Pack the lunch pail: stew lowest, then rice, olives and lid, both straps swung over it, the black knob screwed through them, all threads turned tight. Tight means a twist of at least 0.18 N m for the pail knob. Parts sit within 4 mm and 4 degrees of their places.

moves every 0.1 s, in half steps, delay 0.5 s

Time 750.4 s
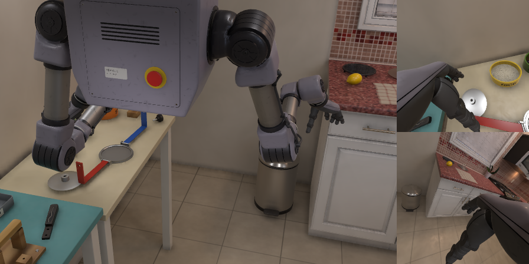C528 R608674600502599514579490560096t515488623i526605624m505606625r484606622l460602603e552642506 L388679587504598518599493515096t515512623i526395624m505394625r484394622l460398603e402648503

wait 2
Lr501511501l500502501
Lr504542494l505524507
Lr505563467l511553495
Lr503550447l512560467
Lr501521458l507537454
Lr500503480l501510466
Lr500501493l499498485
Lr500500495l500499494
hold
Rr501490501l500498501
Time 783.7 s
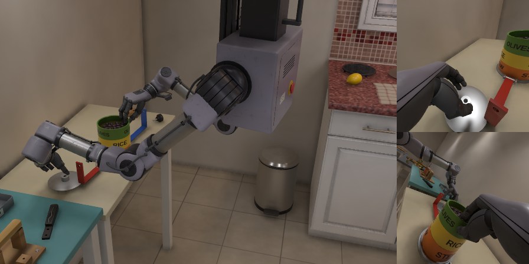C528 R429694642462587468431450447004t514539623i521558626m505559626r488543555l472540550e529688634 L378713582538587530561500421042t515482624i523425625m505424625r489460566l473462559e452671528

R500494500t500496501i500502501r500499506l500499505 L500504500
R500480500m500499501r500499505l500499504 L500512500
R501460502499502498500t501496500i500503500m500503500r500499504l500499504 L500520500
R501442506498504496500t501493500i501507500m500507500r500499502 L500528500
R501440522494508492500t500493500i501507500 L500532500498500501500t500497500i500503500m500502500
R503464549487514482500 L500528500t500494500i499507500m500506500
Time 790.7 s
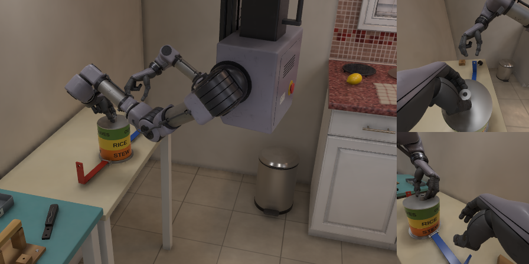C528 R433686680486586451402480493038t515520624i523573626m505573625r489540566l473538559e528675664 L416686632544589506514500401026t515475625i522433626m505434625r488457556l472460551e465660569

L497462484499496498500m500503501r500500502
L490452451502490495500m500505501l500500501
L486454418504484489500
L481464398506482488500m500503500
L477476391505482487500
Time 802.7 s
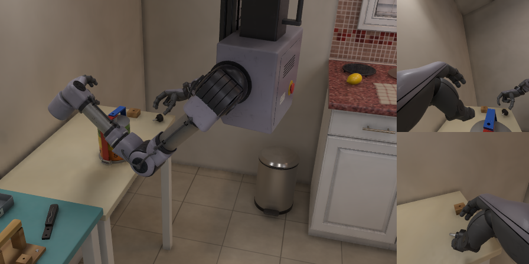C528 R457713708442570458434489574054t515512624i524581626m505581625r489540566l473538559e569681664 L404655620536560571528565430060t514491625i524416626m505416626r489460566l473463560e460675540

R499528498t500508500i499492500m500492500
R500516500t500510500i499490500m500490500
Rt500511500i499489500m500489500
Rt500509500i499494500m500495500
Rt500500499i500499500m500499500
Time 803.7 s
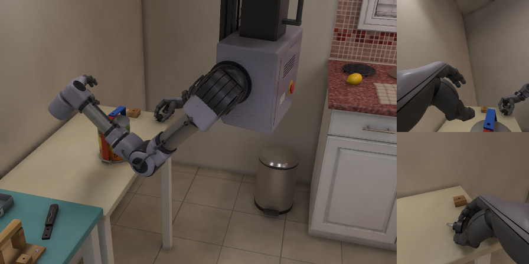C528 R456723708444571457432490573032t515522625i522570626m505570626r489540566l473538559e564683662 L404655620536560571528565430060t514491625i524416626m505416626r489460566l473463560e460675540

Rl500500498
R500498500t504531488i499483495m500483494r500500497l500500498
R500484500t503529489i499484495m500485494l500501498
R500466500t503527491i499486496m500486495r500501497l500501498
R500436500t502525492i499487496m500487496l500501498
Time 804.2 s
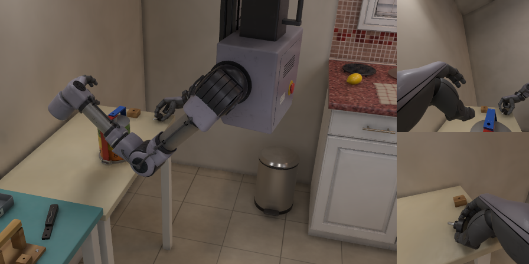C528 R456723708444571457432490573027t515526624i522567625m505568624r489540562l473538556e564683662 L404655620536560571528565430060t514491625i524416626m505416626r489460566l473463560e460675540

R500418500500498500500t502524493l500501498
R500422500t502523493i499488497m500488496r500501499
R500444500t502523493l500501499
R499472498t502522493i499489497m500489496r500501499
R500488500r500501499
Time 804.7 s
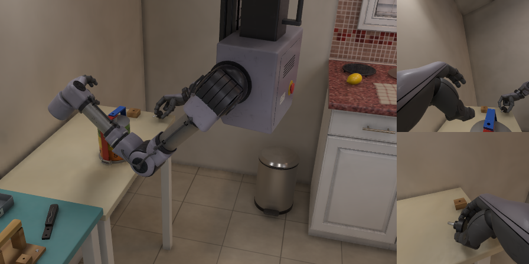C528 R456715708444571457432490573027t515525624i522567625m505568625r488541557l473539553e567682663 L404655620536560571528565430060t514491625i524416626m505416626r489460566l473463560e460675540

Rt502523493i499488497
Rt502525493m500488496
hold
hold
B498503500
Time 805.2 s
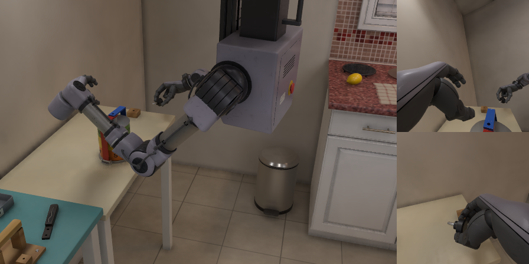C528 R456703708444571457431490572028t515525624i522567625m505568625r488542556l472540551e569678668 L404655620536560571528565430060t514491625i524416626m505416626r489460566l473463560e460675540

Rt502523493 B493513500
B485526500
B479537500
Rt502522494i499489497m500489497 B474546500
B471550500
Rt502521494 B471550500
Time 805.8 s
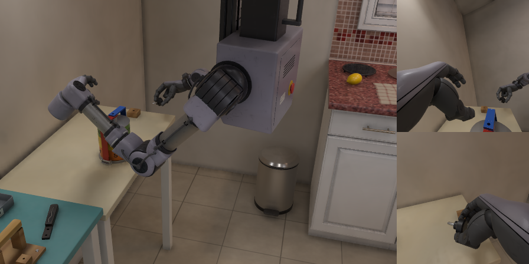C528 R456702707444571457431490572028t515525624i522567625m505568625r488543556l472540551e570678666 L404655620536560571528565430060t514491625i524416626m505416626r489460566l473463560e460675537

Rm500490496 B474544500
B479537500
B486524500
B493512500
hold
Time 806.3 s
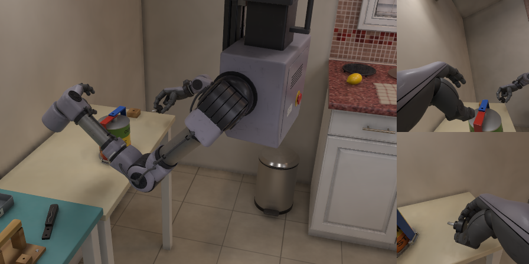C528 R458703681444571457431490572028t515525624i522567625m505568625r488543556l472540551e572678638 L406655593536561571528565430060t514491625i524416626m505416626r489460566l473463560e462675510

Rt502522493m500489496
hold
hold
Rt502524493i499488497
hold
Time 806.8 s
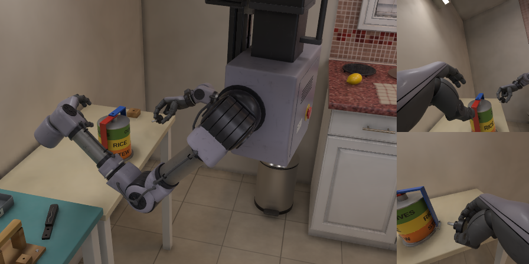C528 R459703664444571457431490572028t515525624i522567625m505568625r488543556l472540551e573678625 L408656577536561571528565430060t514491625i524416626m505416626r489460566l473463560e463675497

Rm500488496
hold
Rm500489496
Rt502523493
R496494497504496500500 L497500512497500504500
R492486493513490499500 L494502529495498509500
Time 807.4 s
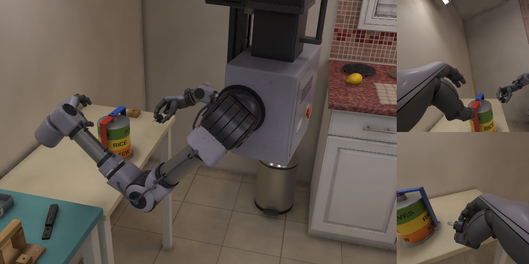C528 R459703665444571457431490572028t515525624i522567625m505568625r488543556l472540551e573678625 L408655578536560571528565430060t514491625i524416626m505416626r489460566l473463560e463675497

R484474490522484499500 L488502559493496519500
R480468485527480501500 L481506582490494525500
R476464482529478500500 L480504593487492528500
R476466482530478499500 L483504585487492528500
R477466480533476500500 L489504561491494522500
R476466478530476499500 L492502530494496511500
R475466479530476499500 L496502511
